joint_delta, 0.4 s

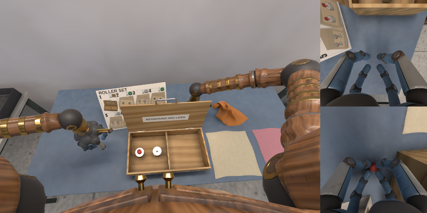R joints 44 79 -131 100 82 -59 -76, 514 -243 24, -22 0 -97, -69 71 16, 26, tips 0 -24 177, 22 0 177, 0 21 177, -22 0 177. L joints 78 86 -131 141 -126 69 -63, 359 320 158, 0 -1 -100, -71 -71 1, 33, tips 0 27 179, 27 0 179, 0 -26 178, -27 0 179. Torso joints 494. Base. Camera 104 -3 923, 52 -4 -86, -7 -100 0

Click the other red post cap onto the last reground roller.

R521493513498457499501507t500498502i504500502m500505502r496500502 L500500500499500499499501t500500500i500500500m500499499r500500500
